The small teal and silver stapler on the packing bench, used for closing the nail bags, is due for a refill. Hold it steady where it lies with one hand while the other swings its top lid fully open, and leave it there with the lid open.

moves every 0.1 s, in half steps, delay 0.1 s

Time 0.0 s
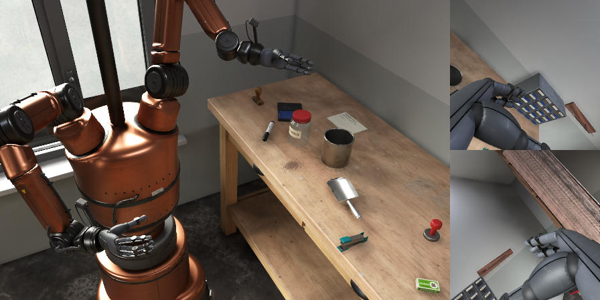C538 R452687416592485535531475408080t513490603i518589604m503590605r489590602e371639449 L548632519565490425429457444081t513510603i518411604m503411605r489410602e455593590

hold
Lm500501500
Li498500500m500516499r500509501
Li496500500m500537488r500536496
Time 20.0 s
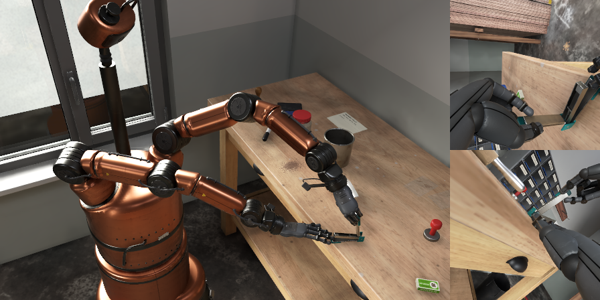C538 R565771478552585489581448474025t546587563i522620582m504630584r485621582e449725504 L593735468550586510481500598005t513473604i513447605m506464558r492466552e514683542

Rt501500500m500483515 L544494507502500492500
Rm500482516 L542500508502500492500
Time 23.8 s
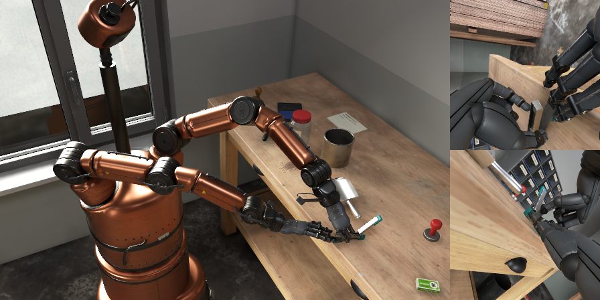C538 R565769478550586490582449474022t547587563i523620581m504624590r485621582e449722504 L588751467545589508481500598019t513483604i513438605m505464562r492466555e515686543

Rm500498501 L504500500500504500500i500505500
Rm499499501 Lt500497500i500505500
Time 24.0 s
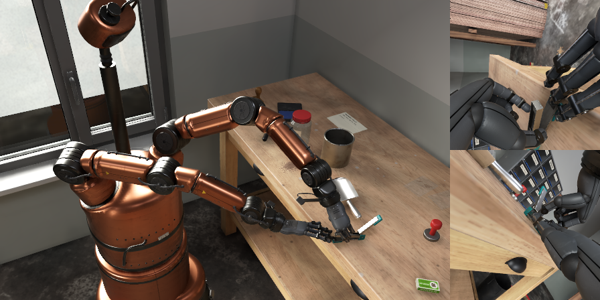C538 R565769478550586490582449474023t547587563i523620581m504625590r485621582e449722504 L588751467545589508482500598015t513481604i513441605m505464562r492466555e516686543

Rm499500500 L502498499500502500500t500497500i500505500
L500498500t500497500i500505500
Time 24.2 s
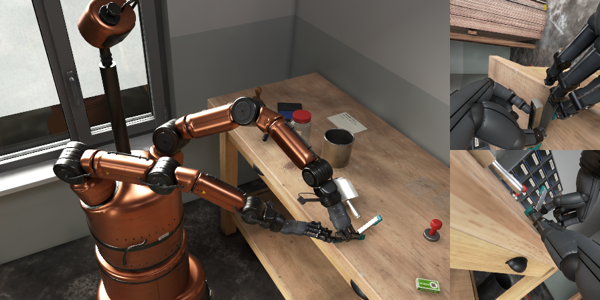C538 R565770478550586490582450474023t547587563i523620581m504626588r485621582e449722504 L588752467545589508483500599013t513479604i513443605m505464562r492466555e516687543

Rm500500499 Lt499496500i500505500
Lt500496500i501505500
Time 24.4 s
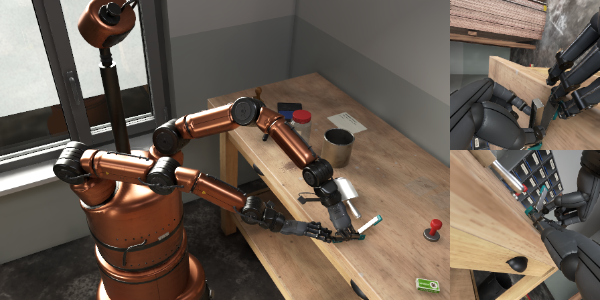C538 R565770478549586490583450474023t547587563i523620581m503627588r485621582e449722504 L588752467545589507484500599010t513477604i513446606m505464562r492466555e516687543

Lt500496500i501506500
Rm500501500 Lt500501500i501506500
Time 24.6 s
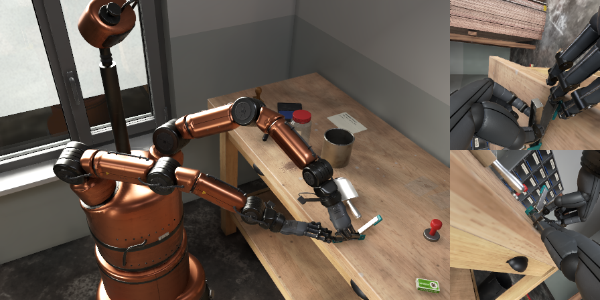C538 R565770478549587490583450474024t547587563i523620581m503627586r485621582e449722504 L588752467545589507484500599006t513475604i513449606m505464562r492466555e516687543

Lt500499500i500502499
Rm500500501 Lt501494499i501505498r500500499
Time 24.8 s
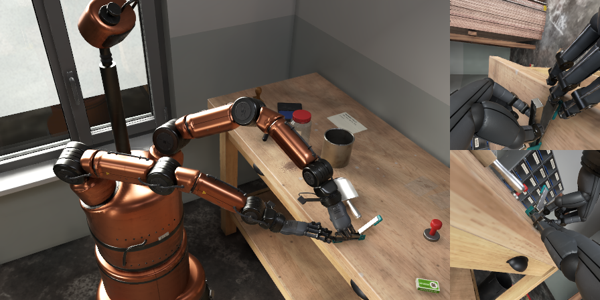C538 R565770478549587490583450474024t547587563i523620581m503628586r485621582e449722504 L588752467545589507484500599005t513475605i514451606m505464562r492466555e516687543

Rm500499500 Lt501488497i501508496m500500498r500500497
Rm500500499 Lt501487496i501510496m500500497
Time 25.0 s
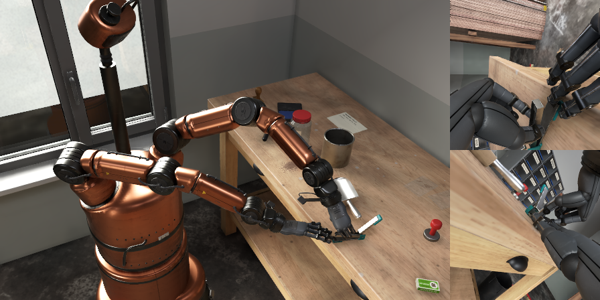C538 R565770478549587490583450474024t547587563i523620581m503629586r485621582e449722504 L588752467545589507484500599005t513475605i514452605m505464562r492466555e516687543

R500496500
R498494501m500501500 Li502511496m500500497r500500498
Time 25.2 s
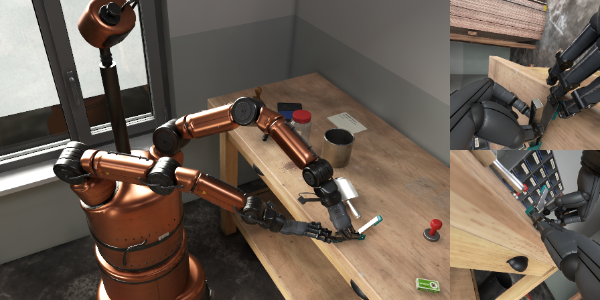C538 R565770478549587490583450474024t547587563i523620581m503628586r485621582e449722504 L588752467545589507484500599003t513474604i513452605m505464561r492466553e516687543

R494494501 Lr500500498
R486496504 Lm500500497r500500498
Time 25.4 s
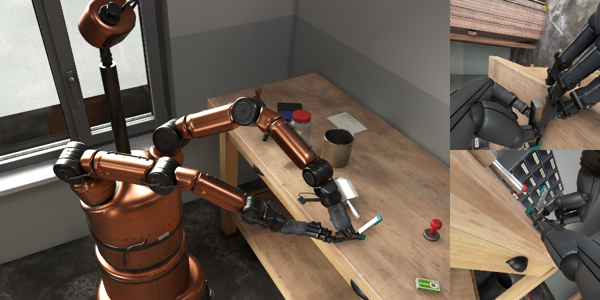C538 R564769478549587490583450474025t547587563i523620581m503629585r485621582e449722504 L588752467545589507484500599003t513474604i513452605m505464559r492466552e516687543

R475496505m501500500
R462496507m500499500 L499498498m500500497r500500498
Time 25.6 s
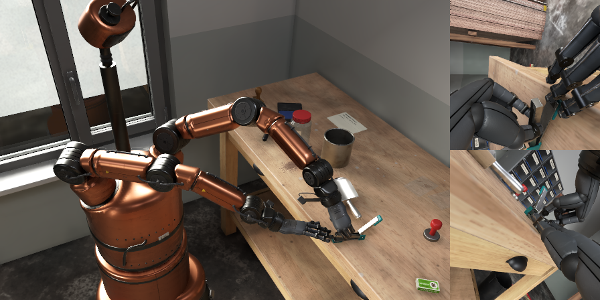C538 R563769478549587490583450474025t547587563i523620581m503629585r485621582e448718504 L588752467545589507484500599003t513473604i514452605m505463558r492466551e516687543

R451490508 L500498496500496500500
R445484510 L502498492500490500500
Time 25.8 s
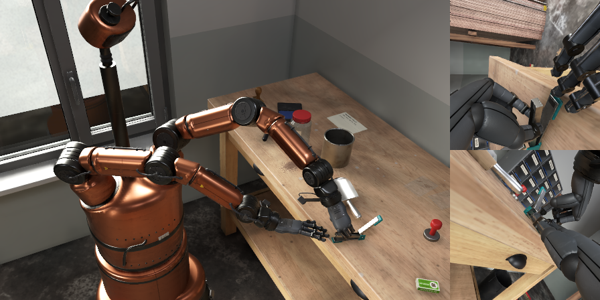C538 R559769479549587490583450474024t547587563i523620581m504629586r485621582e447710506 L588752467545589507484500599003t513473604i514452605m505463556r492466550e516687543

R445480510m500499500 L505498485500482500500m500499498r500499498
R447480509m500499500 L509498480500476500500
